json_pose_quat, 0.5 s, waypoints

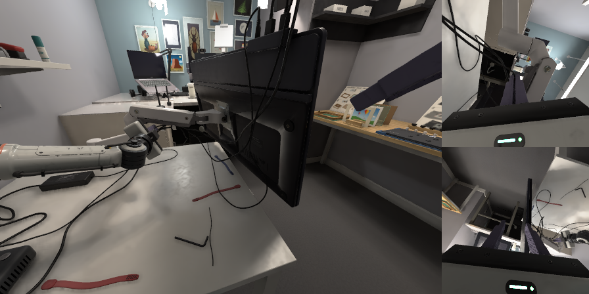R 437 -208 371, 72 21 -66, -42 89 -18, 56. L 719 368 198, 95 32 -4, -10 42 90, 3. Base. Head 7 26. Camera 161 11 400, 89 11 -44, 12 -99 0
{"right": {"position": [0.437, -0.208, 0.371], "rotation": [0.412, -0.234, 0.881, 0.008], "gripper": 0.056}, "left": {"position": [0.719, 0.368, 0.198], "rotation": [0.517, 0.283, 0.663, 0.461], "gripper": 0.003}, "base": [0.000, 0.000, 0.000], "head": [0.122, 0.451]}

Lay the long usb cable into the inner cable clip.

{"right": {"position": [0.437, -0.209, 0.372], "rotation": [0.412, -0.236, 0.880, 0.006]}, "left": {"position": [0.729, 0.373, 0.177], "rotation": [0.595, 0.139, 0.748, 0.259], "gripper": 0.000}}
